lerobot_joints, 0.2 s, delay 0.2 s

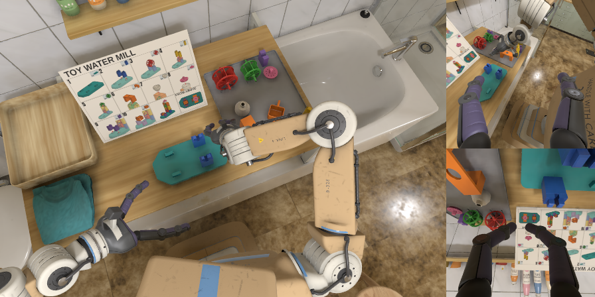R joints 121 23 -126 117 -57 -27 90, 505 -204 1000, 66 0 -75, 0 100 0, 14, tips 0 -15 146, 0 16 146. L joints 98 32 -40 144 -74 5 -115, 275 15 1215, 25 -82 -52, -89 -40 21, 126, tips 0 75 146, 0 -74 147. Torso joints 506. Base. Camera 141 -80 1880, 30 -12 -95, -37 -93 0
{"right_j1.pos": 121.0, "right_j2.pos": 22.5, "right_j3.pos": -126.1, "right_j4.pos": 117.2, "right_j5.pos": -56.9, "right_j6.pos": -27.5, "right_j7.pos": 89.9, "right_grip.pos": 11, "right_thumb_x.pos": 0.0, "right_thumb_y.pos": -15.1, "right_thumb_z.pos": 145.6, "right_index_x.pos": 0.0, "right_index_y.pos": 15.7, "right_index_z.pos": 146.0, "left_j1.pos": 98.1, "left_j2.pos": 31.9, "left_j3.pos": -40.2, "left_j4.pos": 143.6, "left_j5.pos": -73.7, "left_j6.pos": 5.0, "left_j7.pos": -115.3, "left_grip.pos": 100, "left_thumb_x.pos": 0.0, "left_thumb_y.pos": 74.6, "left_thumb_z.pos": 146.0, "left_index_x.pos": 0.0, "left_index_y.pos": -74.1, "left_index_z.pos": 146.5, "t1.pos": 506.4, "forward.pos": 0.0, "left.pos": 0.0, "turn_left.pos": 0.0}

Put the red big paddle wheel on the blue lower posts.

{"right_j1.pos": 114.2, "right_j2.pos": 31.9, "right_j3.pos": -124.0, "right_j4.pos": 97.7, "right_j5.pos": -46.6, "right_j6.pos": -22.9, "right_j7.pos": 62.1, "right_grip.pos": 2, "right_thumb_x.pos": 0.0, "right_thumb_y.pos": -8.9, "right_thumb_z.pos": 143.2, "right_index_x.pos": 0.0, "right_index_y.pos": 5.5, "right_index_z.pos": 142.4, "left_j1.pos": 98.2, "left_j2.pos": 31.9, "left_j3.pos": -40.2, "left_j4.pos": 143.6, "left_j5.pos": -73.7, "left_j6.pos": 5.0, "left_j7.pos": -115.3, "left_grip.pos": 100, "left_thumb_x.pos": 0.0, "left_thumb_y.pos": 74.6, "left_thumb_z.pos": 146.0, "left_index_x.pos": 0.0, "left_index_y.pos": -74.1, "left_index_z.pos": 146.5, "t1.pos": 506.4, "forward.pos": 0.1, "left.pos": 0.0, "turn_left.pos": 0.0}
